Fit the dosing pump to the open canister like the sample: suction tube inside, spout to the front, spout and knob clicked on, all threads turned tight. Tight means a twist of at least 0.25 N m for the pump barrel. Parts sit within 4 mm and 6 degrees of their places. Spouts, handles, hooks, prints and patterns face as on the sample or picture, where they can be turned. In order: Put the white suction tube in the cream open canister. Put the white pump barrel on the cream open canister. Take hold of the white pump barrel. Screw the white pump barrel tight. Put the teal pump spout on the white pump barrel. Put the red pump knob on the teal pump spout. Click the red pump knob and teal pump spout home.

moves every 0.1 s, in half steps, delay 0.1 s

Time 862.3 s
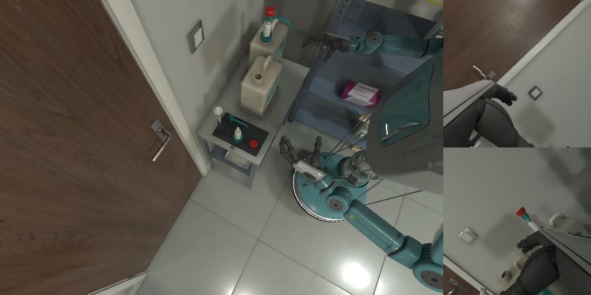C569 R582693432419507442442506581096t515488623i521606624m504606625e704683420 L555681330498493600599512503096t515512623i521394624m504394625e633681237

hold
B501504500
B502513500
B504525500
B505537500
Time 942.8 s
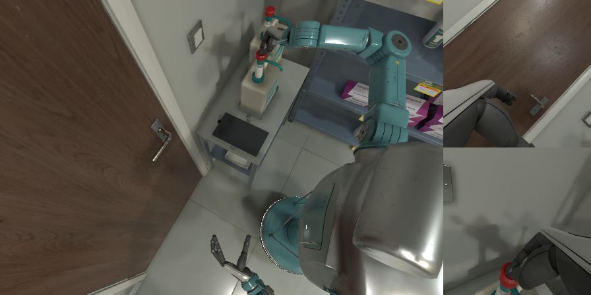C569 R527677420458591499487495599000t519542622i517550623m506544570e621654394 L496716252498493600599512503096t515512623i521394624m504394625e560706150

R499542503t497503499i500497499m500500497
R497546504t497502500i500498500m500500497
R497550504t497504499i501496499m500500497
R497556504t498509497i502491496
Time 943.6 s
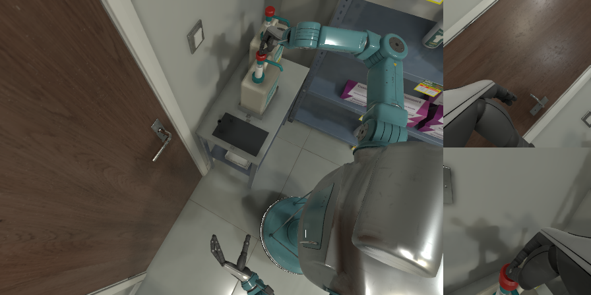C569 R526677421456590500487494599000t518541622i517551623m506545563e621657394 L496716253498493600599512503096t515512623i521394624m504394625e560706150

R500508500t499509497
hold
Rt498507497i501492496
R501498502499500503500t497502499i500497498
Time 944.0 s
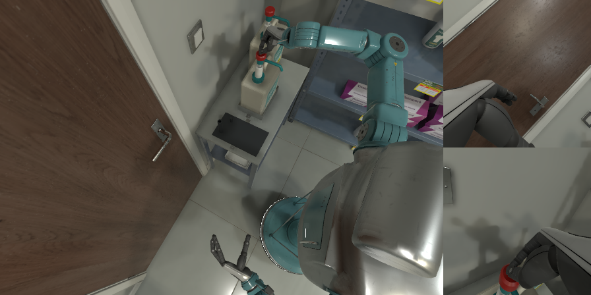C569 R526677421456590500487494599000t519542622i517552624m506545563e621656394 L496716252498493600599512503096t515512623i521394624m504394625e560706150

R503484501498500508500t497500500i500499499
R503458496495498516500t497494502i499505502m500500501
R502434487496498521500t498475504i498524504m500499505
R499428462495498524500t498459502i497541502m500499509
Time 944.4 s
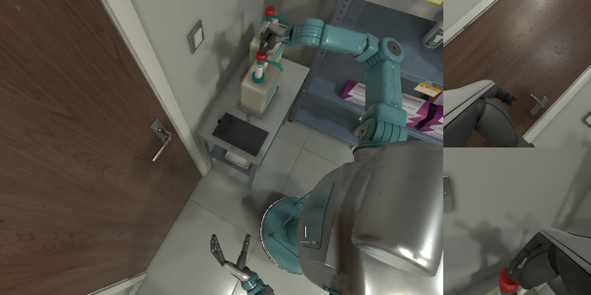C569 R527673421451587498487495599000t516540623i517553624m506545563e621662394 L496716253498493600599512503096t515512623i521394624m504394625e560706150

R492436433495498524500t500460500i499540500m500499505
R489454419493498525500
R488468417493498525500m500500504
R490480432496498521500
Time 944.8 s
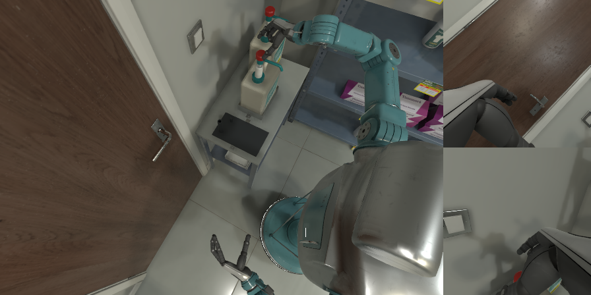C569 R525660409437577494487497599056t515498625i514596626m506544570e621663394 L496716253498493600599512503096t515512623i521394624m504394625e560706150

R494488453496498514500
R497494474496498509500
hold
hold
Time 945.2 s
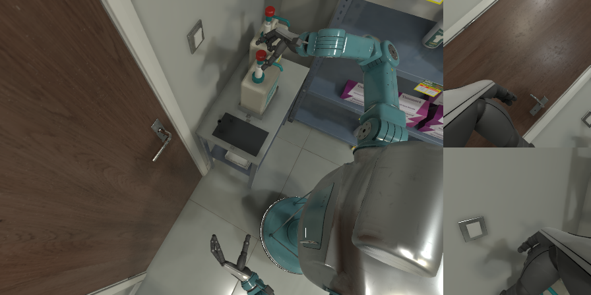C569 R523656397428569491486498599061t515494624i515599626m506544574e620664394 L496716253498493600599512503096t515512623i521394624m504394625e560706150

hold
hold
hold
hold
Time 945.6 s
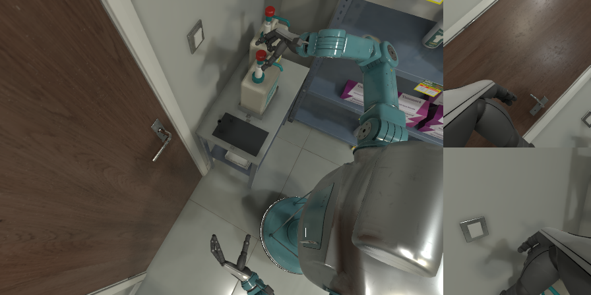C569 R523656397428569491486498599061t515494624i515599626m506544574e620664394 L496716253498493600599512503096t515512623i521394624m504394625e560706150

hold
hold
hold
hold
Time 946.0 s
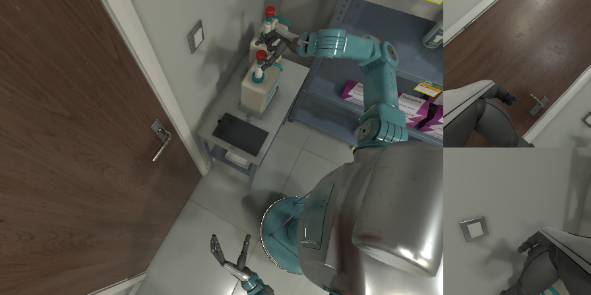C569 R523656397428569491486498599061t515494624i515599626m506544574e620664394 L496716253498493600599512503096t515512623i521394624m504394625e560706150

done
